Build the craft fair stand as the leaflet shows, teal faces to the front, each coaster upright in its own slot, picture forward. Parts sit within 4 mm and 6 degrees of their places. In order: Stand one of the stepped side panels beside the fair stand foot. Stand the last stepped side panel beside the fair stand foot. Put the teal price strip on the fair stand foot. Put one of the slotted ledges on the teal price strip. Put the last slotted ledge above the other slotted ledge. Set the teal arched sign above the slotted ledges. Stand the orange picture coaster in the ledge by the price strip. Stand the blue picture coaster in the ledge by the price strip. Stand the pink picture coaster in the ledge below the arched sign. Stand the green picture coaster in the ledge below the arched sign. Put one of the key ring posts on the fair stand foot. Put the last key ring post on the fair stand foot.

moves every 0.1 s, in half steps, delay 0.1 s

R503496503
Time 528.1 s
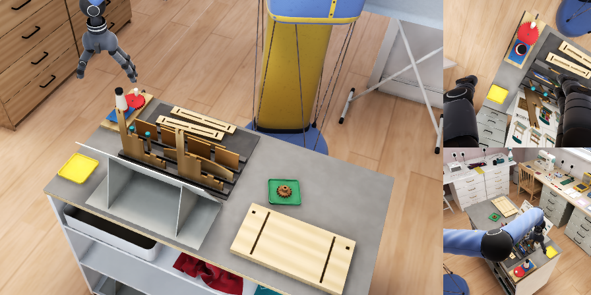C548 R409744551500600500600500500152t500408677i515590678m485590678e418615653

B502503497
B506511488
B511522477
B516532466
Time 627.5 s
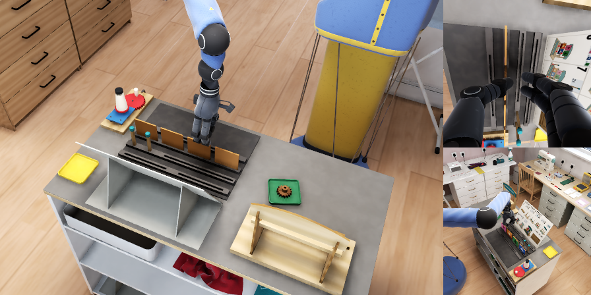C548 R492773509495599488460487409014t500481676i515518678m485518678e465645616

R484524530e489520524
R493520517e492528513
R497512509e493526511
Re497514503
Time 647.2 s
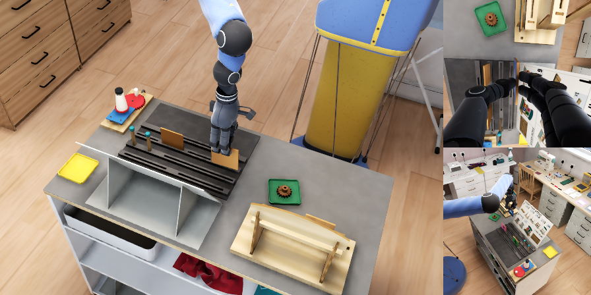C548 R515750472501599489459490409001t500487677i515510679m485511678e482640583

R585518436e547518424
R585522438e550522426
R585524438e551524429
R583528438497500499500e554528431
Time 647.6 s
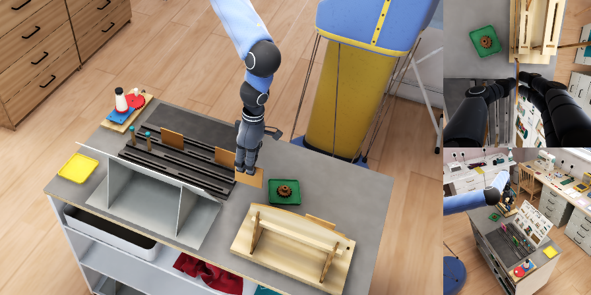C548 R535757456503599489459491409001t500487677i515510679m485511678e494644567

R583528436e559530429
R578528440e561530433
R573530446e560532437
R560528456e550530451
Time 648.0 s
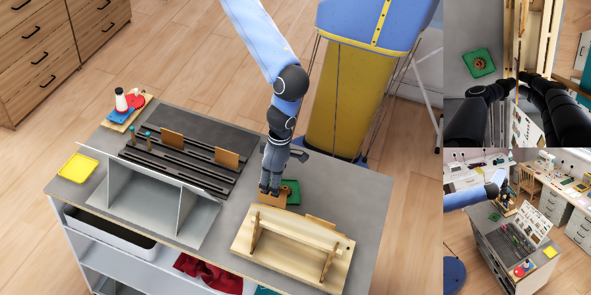C548 R550763444503599489459491409001t500487677i515510679m485511678e507649552

R542524468e535528466
R526518481e523522478
R514514491
R508508498
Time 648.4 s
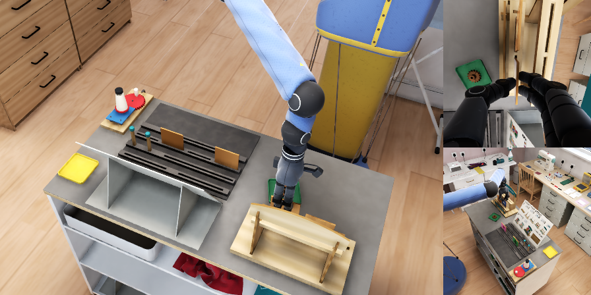C548 R556768439503599488459491409001t500487677i515510679m485511678e513653547

R506502500
hold
hold
hold
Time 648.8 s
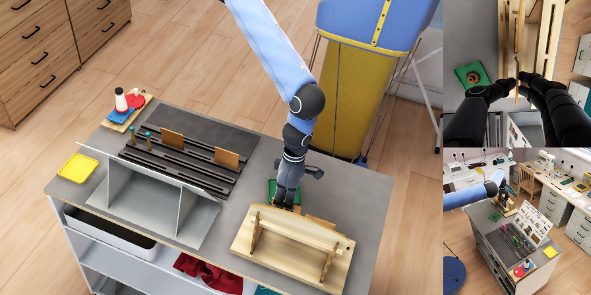C548 R556769439503599488459490409001t500487677i515510679m485511678e513653547

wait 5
R501498502
hold
hold
hold
R504498501499502498500
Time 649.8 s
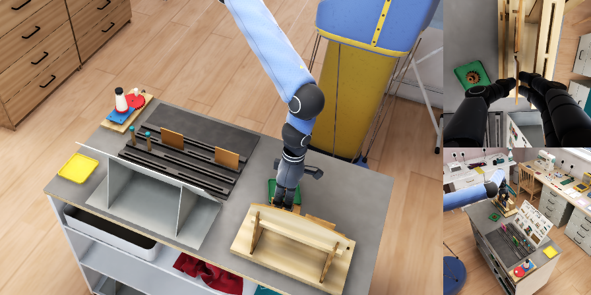C548 R556769439503599488459490409001t500487677i515510679m485511678e513653547

R504502499501504497500
R504504499501504497500
R504504499
R503504501
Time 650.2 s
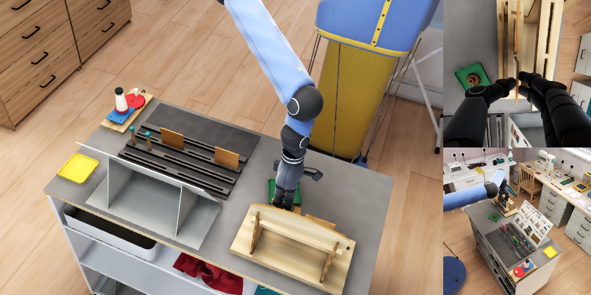C548 R556770439505599488457492410001t500487677i515510679m485511678e513655547

R501504502
R501502502
R499500503
R503500503501502504500
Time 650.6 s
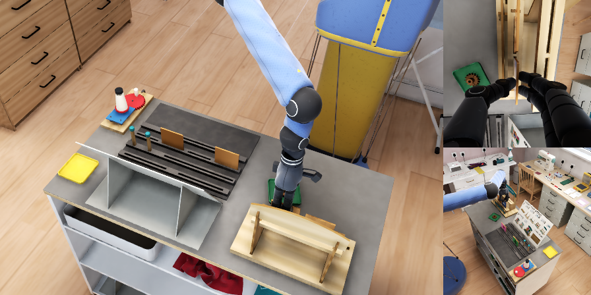C548 R556771439505599488457491410001t500487677i515510679m485511678e512656547

R506500500502502508500
R510500497504500507500
R511500496504500507500
R510502499502500508500
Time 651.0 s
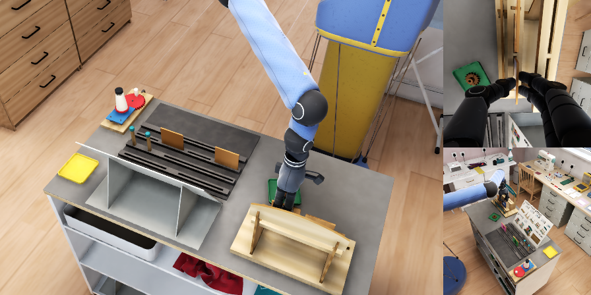C548 R557772438500600491456492410001t500487677i515510679m485511678e517655543

R506504500
R504504501
R503506501
R504504501
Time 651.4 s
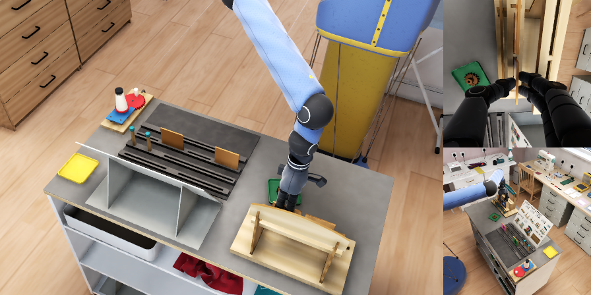C548 R558774438498600491457491410001t500487677i515510679m485511678e518656542

hold
hold
hold
hold
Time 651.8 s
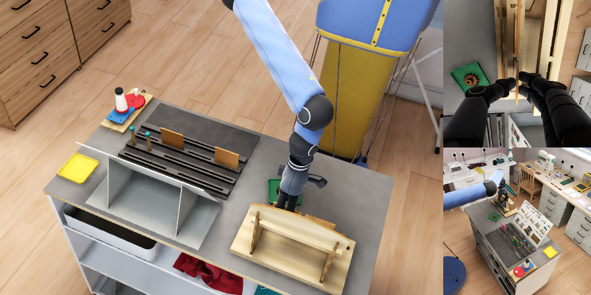C548 R558774438498600491457491410003t500486677i515511679m485512678e519656542

hold
Rt500502499i500498499m500498499
Rt500499500i500499500m500499500
Rt500498500i500502500m500502500
Rt500497500i500503500m500503500
Rt500497500i500505500m500505500
Rt500495500i500507500m500506500
Rm500504500
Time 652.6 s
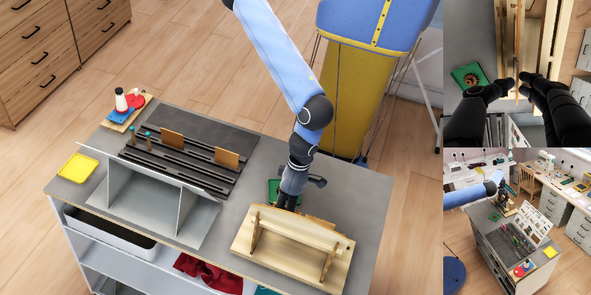C548 R558774438498600491457491410010t500483677i515515679m485516678e519656542

hold
Ri500501499
hold
R501488504
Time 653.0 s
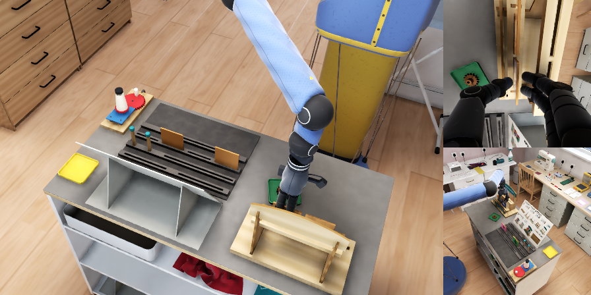C548 R558774438498600491457491410015t500480677i515518678m485518678e519656542

R497468509e499484503
R486452523e484470516
R470442545e461462535
R456452568500498500500
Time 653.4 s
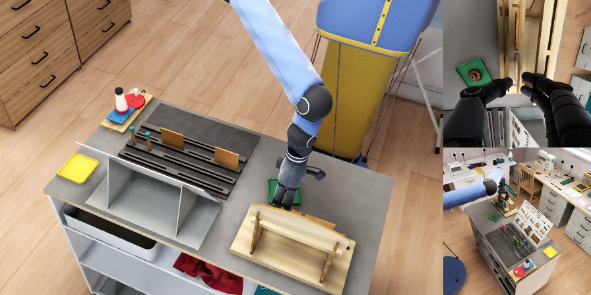C548 R554766443497600491457491410016t500480677i515518678m485518678e513649547

R448470581
R446490588501498502500
R447500590e430500570
R449506592e433498574
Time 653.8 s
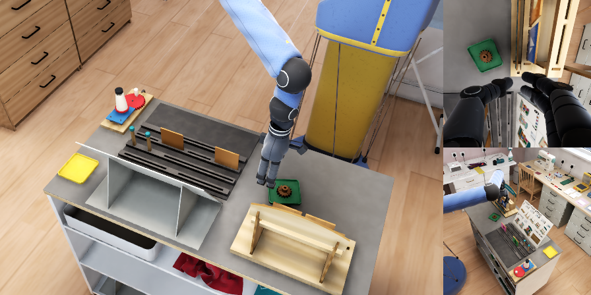C548 R541762462497599490458489410016t500480677i515518678m485518678e496646563

R450508593500500500500e437500574
R447506592501498502500
R447504592501498502500
R445508591501498502500
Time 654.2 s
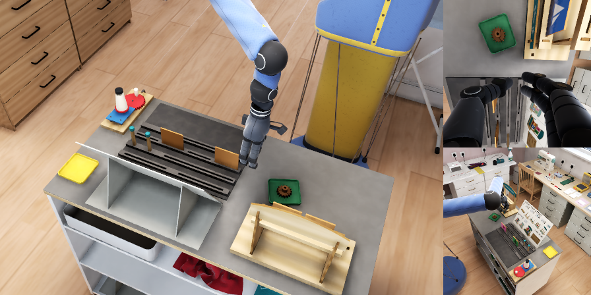C548 R529764482495599489459488409016t500480677i515518678m485518678e482646582

R444516589501498502500e449510583
R449528579e456514575
R456540568501500502500e463528562
R468546550e471534547
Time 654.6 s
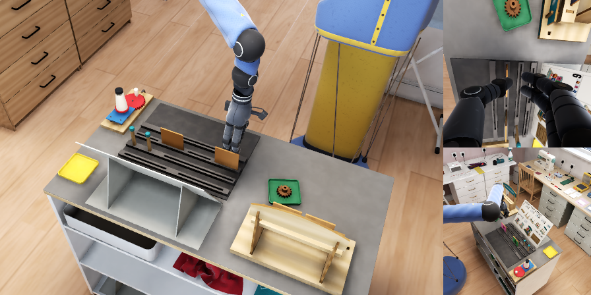C548 R517770499494599488460487409016t500480677i515518678m485518678e472649598

R479540532e484524528
R491530518
R498520507
R501510504
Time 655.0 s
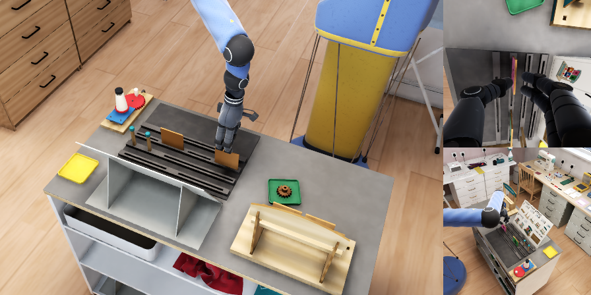C548 R513779504494599489460487409016t500480677i515518678m485518678e470653602

hold
hold
hold
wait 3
R504510501498498501500
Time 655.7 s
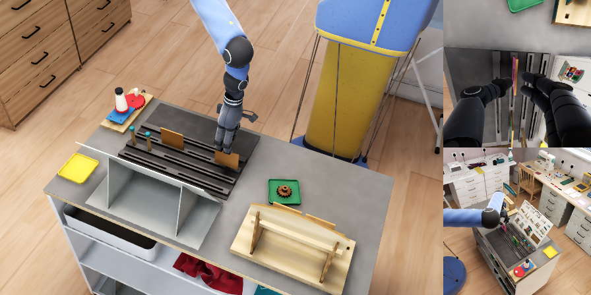C548 R513779504494599489460487409016t500480677i515518678m485518678e469653602

R504522501
R504526501
R503522501
R503516501
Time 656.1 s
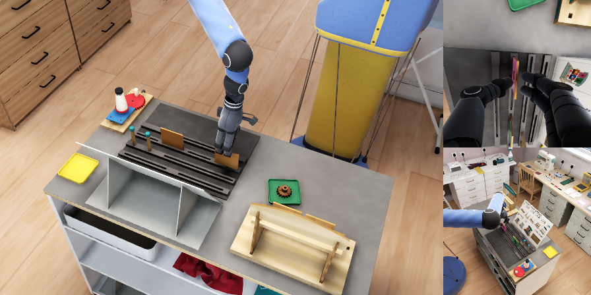C548 R513784504494599488461487409016t500480677i515518678m485518678e469657601

R503510501
hold
hold
Rt500505499i500497500m500496500
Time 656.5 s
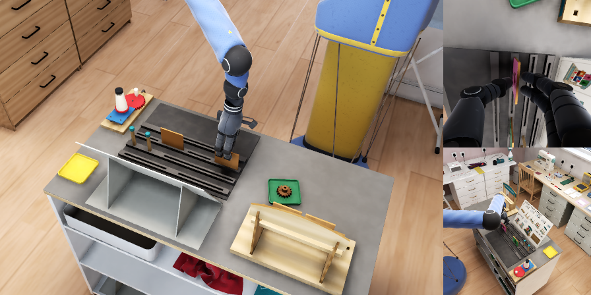C548 R513786504494599488461487409016t500480677i515518678m485518678e469658601

Rt500506499i500496500m500495500
Rt500506500i500496500m500495500
Rt500505500i500496500m500495500
Rt500504500i500496500m500495500
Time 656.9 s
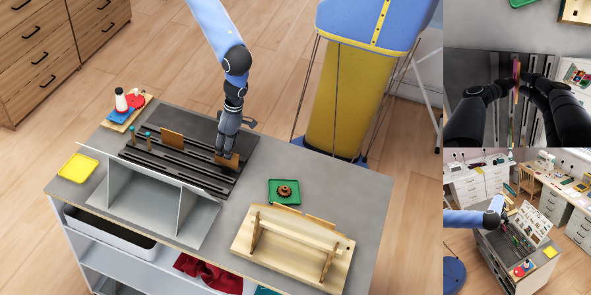C548 R513786504494599488461486409006t500486677i515514678m485513678e469658601

Rt500505500i500496500m500495500
Rt500500499i500495500m500500499
Rt500503499i500499500m500497499
Rt500504498i500498499m500496498
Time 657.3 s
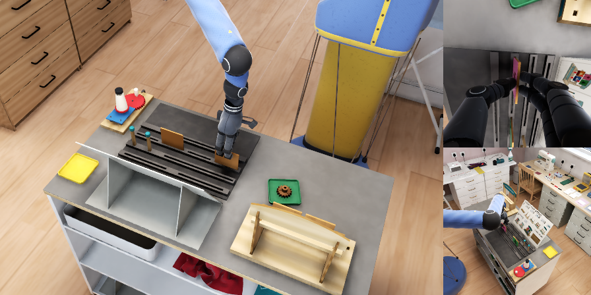C548 R513786504494599488461486409003t500487677i515512679m485512679e469658601

R503484501t500505498i500499499
R503470501e499486504
R504458501i500498499e500476506
R508452498e501476504
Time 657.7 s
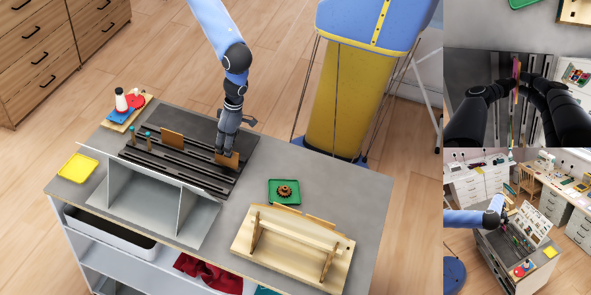C548 R513781504494599487461486409002t500488677i515512678m485511678e469654602

R516446484e506480492
R529438466e516474472
R543438449499500503500e527468454
R554438437495500506500e534468443
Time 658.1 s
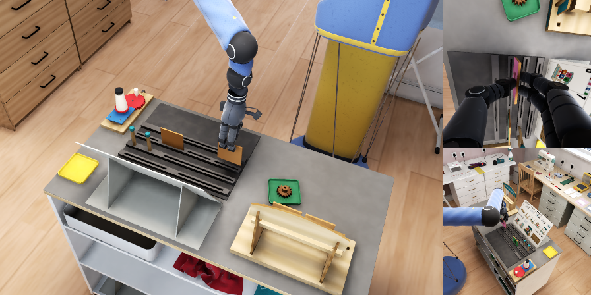C548 R519769497494599487461485409002t500488677i515512678m485511678e473648596

R564444430495500506500e540476433
R568452428495500506500e545478429
R568458428495502506500e549482428
R569462426494500506500e551484429
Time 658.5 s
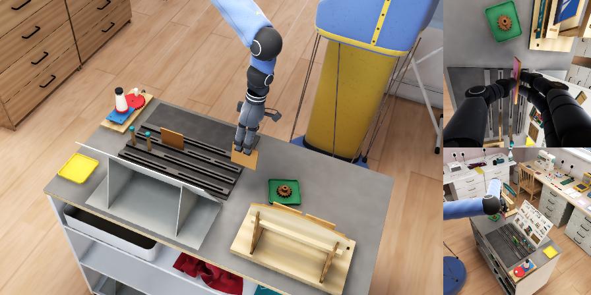C548 R533759481490598484461481410002t500488677i515512678m485511678e483642581

R568468424493500504500e557486428
R568470424495500504500e559488429
R568470424495500504500e562492430
R568468422493500504500e565490433
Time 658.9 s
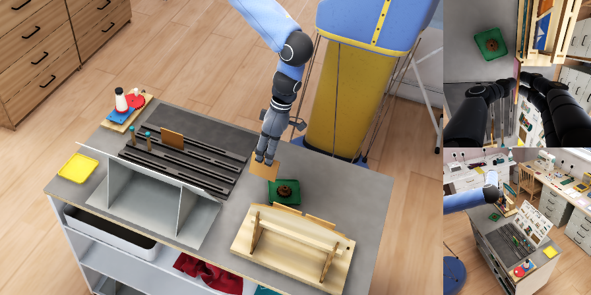C548 R547752464487597480462477411002t500488677i515512678m485511678e497638565

R565466421494500506500
R563464421494500506500
R565468419493500504500
R563472419495500504500i500497498m500497499e578496440
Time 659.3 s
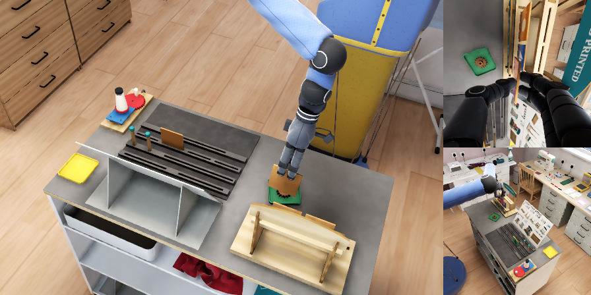C548 R559746448484596477462472412002t500488677i515512678m485511678e513636551

R562482418495500506500e587498437
R561490416494500506500e588510439
R557508421493502504500e583524443
R547520431493500504500e571530452
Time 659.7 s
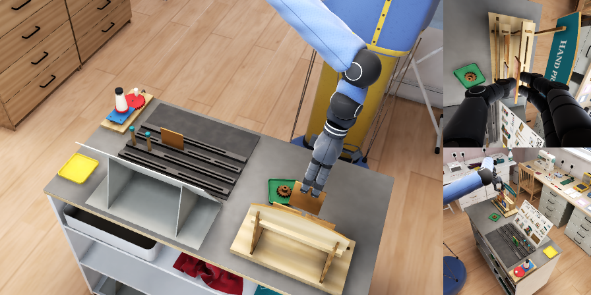C548 R573744430481595474463469412002t500488677i515512677m485511678e532636538

R532524450e552530465
R519524469
R510520486
R505514496
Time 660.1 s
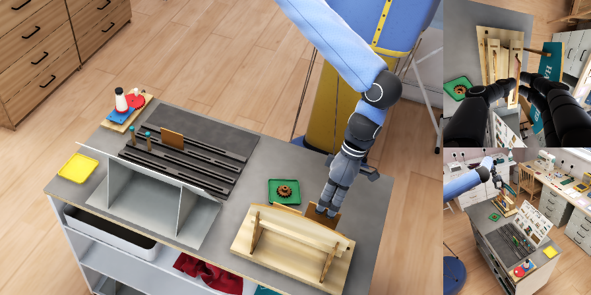C548 R579750420480594472464467413002t500488677i515512677m485511678e540641533

R504506499
R504500501
hold
hold
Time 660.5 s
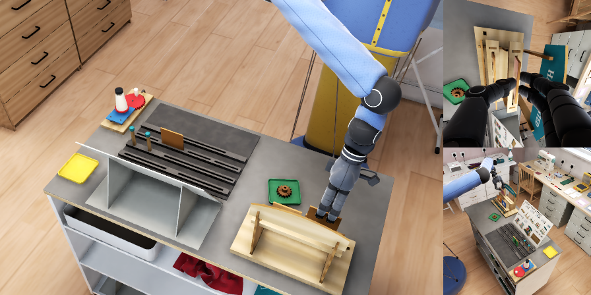C548 R579751419480594472464466413002t500488677i515512677m485511678e540642532

hold
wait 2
R502502499502502506500
R501506496503502510500
R503508497
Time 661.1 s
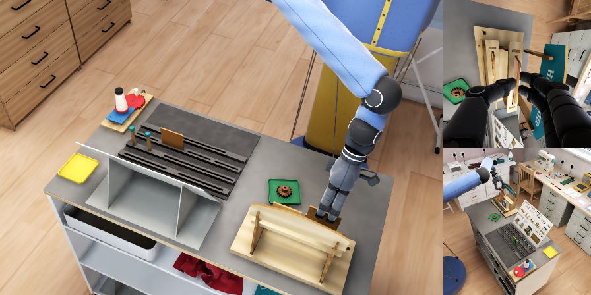C548 R579752419478594473464466413002t500488677i515512677m485511678e544642531

R502506499
R500504500
R502504499
R506502498
